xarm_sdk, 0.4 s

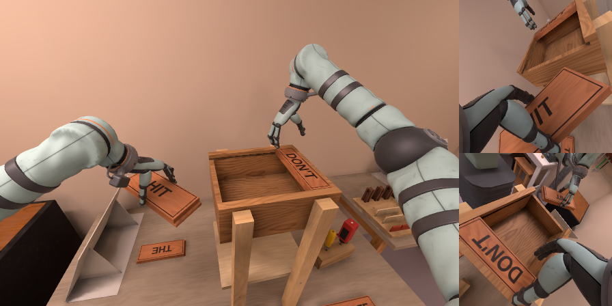R 539 -278 1342, 2 -39 -92, -3 92 -39, 72, tips 13 -3 104, 17 82 106, 4 81 105. L 463 104 1262, 0 0 -100, -72 69 0, 80, tips 13 7 104, 18 -86 105, 3 -84 106. Base. Head -10 30. Camera 86 -16 1580, 85 -15 -51, -17 -99 0
right.set_servo_cartesian([538.5, -278.0, 1341.8, -156.9, 0.4, -178.2])
right.set_gripper_position(759)
right.move_thumb(12.8, -3.2, 104.5)
right.move_index(17.3, 81.6, 105.5)
right.move_middle(3.8, 81.1, 105.5)
left.set_servo_cartesian([463.2, 103.7, 1262.5, 180.0, 0.1, -134.0])
left.set_gripper_position(841)
left.move_thumb(12.8, 7.3, 104.2)
left.move_index(17.5, -86.2, 105.2)
left.move_middle(3.3, -84.0, 105.8)
base.move(0.0, 0.0, 0.0)
head.move(-9.8, 30.1)

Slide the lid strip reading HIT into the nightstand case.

right.set_servo_cartesian([538.4, -278.2, 1341.8, -156.9, 0.4, -178.2])
right.set_gripper_position(756)
right.move_thumb(12.7, -3.1, 104.5)
right.move_index(17.2, 80.8, 105.5)
right.move_middle(3.7, 80.6, 105.5)
left.set_servo_cartesian([475.5, 63.0, 1297.1, 180.4, 0.0, -151.1])
left.set_gripper_position(685)
left.move_thumb(13.6, -16.9, 107.2)
left.move_index(17.0, -73.4, 108.1)
left.move_middle(3.5, -76.1, 105.9)
